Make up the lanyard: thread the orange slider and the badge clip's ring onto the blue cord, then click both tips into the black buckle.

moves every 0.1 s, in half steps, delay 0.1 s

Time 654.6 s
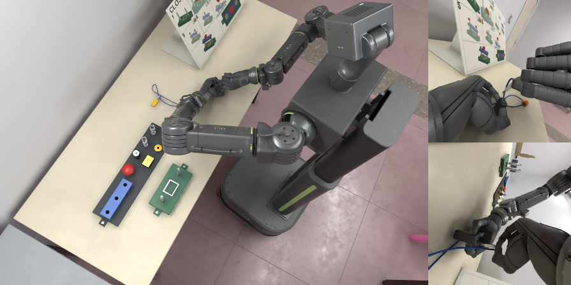C569 R530800430433555550434488426000t515534591i516543592m506538553r491536547l482535543e621772483 L532815430589541520524494403007t515476591i515449592m505462552r491464547l482465543e492744348

R499502501480494480500
R499502501486496485500
R500500500490498491500
R500500500494498495500
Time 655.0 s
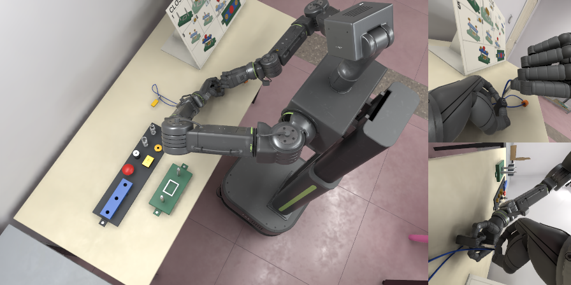C569 R529801430438566542435487425000t515534591i516543592m506538553r491536547l482535543e620768486 L532815430589541520524494403007t515476591i515449592m505462552r491464547l482465543e492744348

hold
hold
hold
hold
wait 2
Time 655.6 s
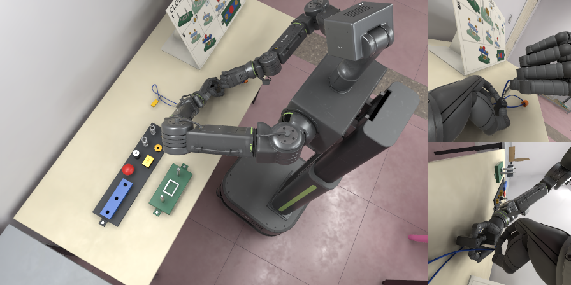C569 R529801430439567541435487425000t515534591i516543592m506538553r491536547l482535543e620767486 L532815430589541520524494403007t515476591i515449592m505462552r491464547l482465543e492744348

R504500498
R505500497
R507502495
R505502497
R505502497
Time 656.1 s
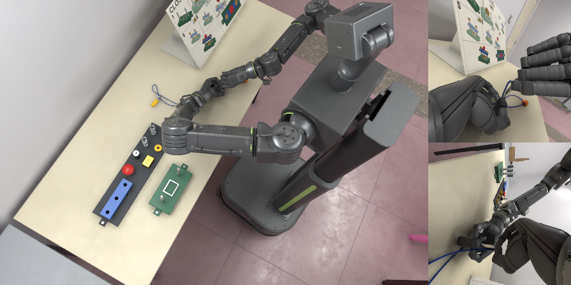C569 R530801430439567541435487425000t515534591i516543592m506538553r491536547l482535543e620767486 L532815430589541520524494403007t515476591i515449592m505462552r491464547l482465543e492744348

R504502498
hold
hold
hold
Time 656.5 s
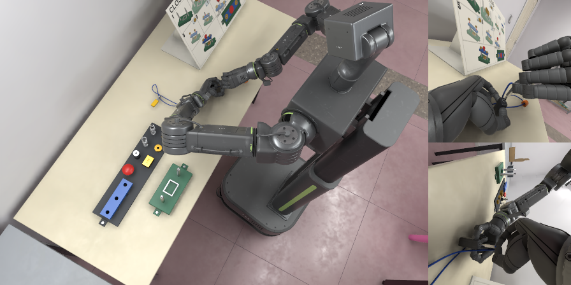C569 R530802430439567541435487425000t515534591i516543592m506538553r491536547l482535543e620768486 L532815430589541520524494403007t515476591i515449592m505462552r491464547l482465543e492744348

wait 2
R500500500
R500502500
R501504499
R501504499
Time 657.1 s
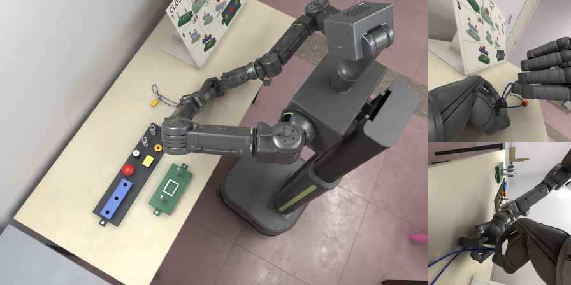C569 R530802430439567541435487425000t515534591i516543592m506538553r491536547l482535543e620768486 L532815430589541520524494403007t515476591i515449592m505462552r491464547l482465543e492744348

R501504499
R501504499
hold
hold
